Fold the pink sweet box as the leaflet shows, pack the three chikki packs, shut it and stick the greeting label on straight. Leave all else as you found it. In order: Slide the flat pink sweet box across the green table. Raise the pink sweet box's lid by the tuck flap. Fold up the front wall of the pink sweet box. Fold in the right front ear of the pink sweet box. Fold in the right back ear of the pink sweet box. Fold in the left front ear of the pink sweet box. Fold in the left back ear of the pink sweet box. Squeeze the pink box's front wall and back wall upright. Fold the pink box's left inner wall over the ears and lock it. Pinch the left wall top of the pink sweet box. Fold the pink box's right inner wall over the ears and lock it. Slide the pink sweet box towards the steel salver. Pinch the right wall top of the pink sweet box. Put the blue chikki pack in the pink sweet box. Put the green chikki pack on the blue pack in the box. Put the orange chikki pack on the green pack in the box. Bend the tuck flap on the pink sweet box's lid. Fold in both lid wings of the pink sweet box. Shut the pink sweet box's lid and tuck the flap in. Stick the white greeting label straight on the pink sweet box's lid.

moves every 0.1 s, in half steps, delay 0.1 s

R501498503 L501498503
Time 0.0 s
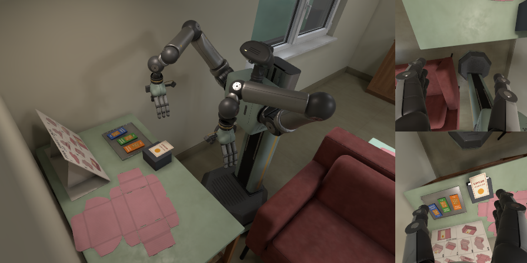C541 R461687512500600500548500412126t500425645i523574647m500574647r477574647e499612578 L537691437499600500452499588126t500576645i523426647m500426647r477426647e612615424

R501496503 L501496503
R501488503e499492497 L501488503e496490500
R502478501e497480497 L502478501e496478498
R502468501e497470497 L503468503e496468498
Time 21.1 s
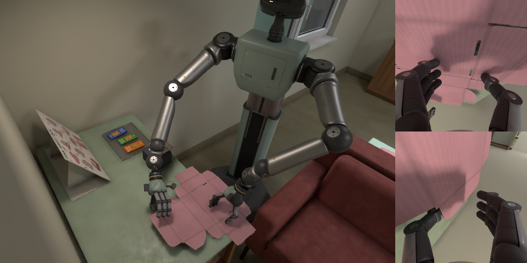C541 R474744393518547413552421468062t500459645i523539647m500539647r477539647e482663514 L544753404454586478560512421079t500549644i523451646m500452647r477452647e634641414

Rt500501500
hold
hold
Lt500502501i500501501
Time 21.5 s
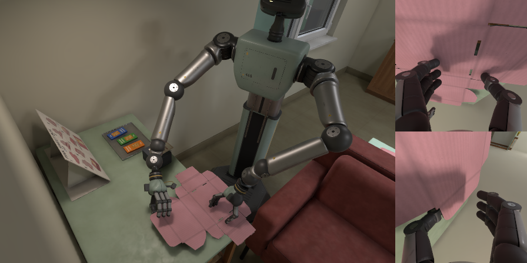C541 R474744393518547413552421468062t500459645i523539647m500539647r477539647e482663513 L544753404455586478560512421079t500549645i523451646m500452647r477452647e634641414

R500498500
Li500502501
L505516504
Lt500502500
Rt500502499
R504472502507500494500
R511424505516500483500
R520388513523502477500t500501500e434392522
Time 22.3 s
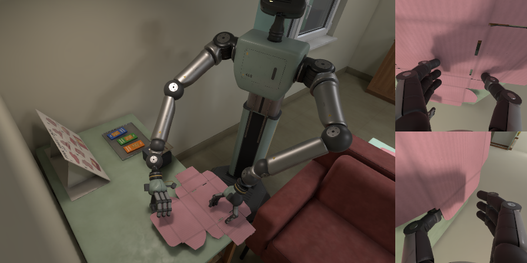C541 R474742393519548414551421467061t500459645i523539647m500539647r477539647e480661514 L544753404455586478560512421079t500549645i523452647m500452647r477452647e634641414

R535376524525500478500
R550380535526500481500 Lt500502500
R564392545524498484500
R576404552522496490500e472418534
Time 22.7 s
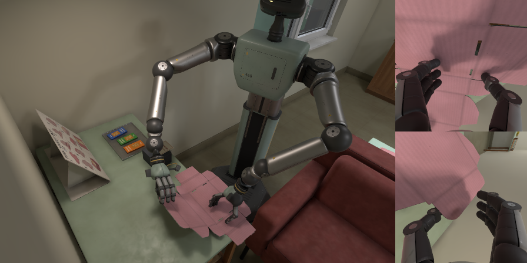C541 R481719398526558423538421453062t500459645i523539647m500539647r477539647e467639521 L544753404455586478560512421080t500550645i523452647m500452647r477452647e634641414

R588420559518496494500e479430534
R595438567513494499500e483448530
R603456575511492500500e487462529 Le497508503
R605470575508492501500e492474523
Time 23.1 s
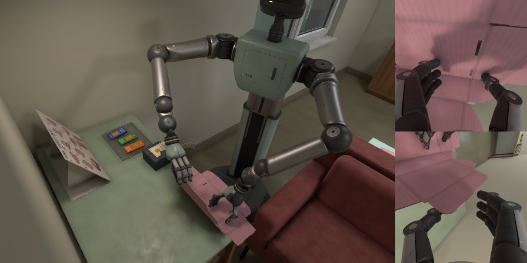C541 R498702411530566431536425444062t500459645i523539647m500539647r477539647e461624529 L544753404455586478560512421080t500550645i523452647m500452647r477452647e634641414

R608488579506492501500t500502501e494488515
R605504575507494499500e496498509 Le495506502
R596520570e500512500
R561520546e499514497 Li500500501
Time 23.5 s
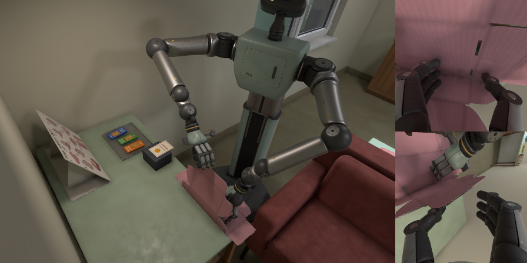C541 R521699428533569436539428442061t500460645i523539647m500539647r477539647e460621533 L544753404455586478560512421080t500550645i523452647m500452647r477452647e634640414

R485494489500500500500t500501500e500496500
R423478441498502499500e501486498 Lt500501501
R397486421496504500500e503496488
R397506421496504500500t500499499e504512480
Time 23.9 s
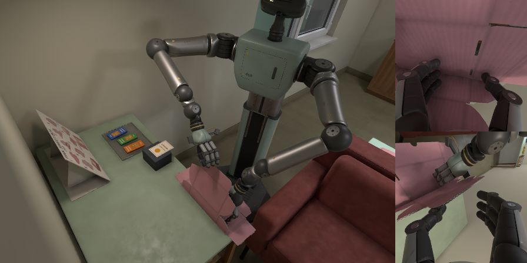C541 R520698427533569436539428442060t500461645i523539647m500539647r477539647e460621533 L544753404454586478560512421080t500550645i523452647m500452647r477452647e634640414

R398520424494506499500e510518472 Li500500499
R399528435492506499500e509526473 Li500499500
R404530465492506499500t500499500 Li500499500
R407528504t500499500 Li500500501
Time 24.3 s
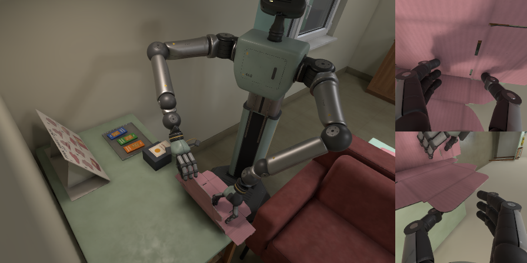C541 R498702411531567432536426444061t500460645i523539647m500539647r477539647e461624529 L544753404455586478561511421080t500550645i523452646m500452647r477452647e634640414

R410520546496504500500
R414512574496502500500e477504573 Lt500502500
R415512586e480496576
R431506569497500501500
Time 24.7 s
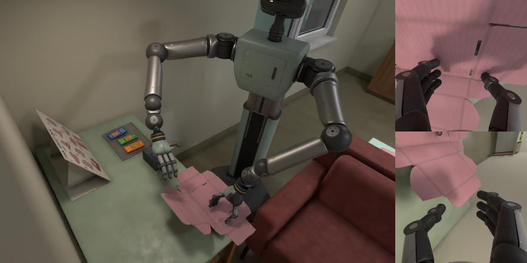C541 R478707419529564429535424445061t500460645i523539647m500539647r477539647e458627539 L544753404455586478561511421079t500549645i523452646m500452647r477452647e634640414

R465506537
hold
R503500497
Lt500501500
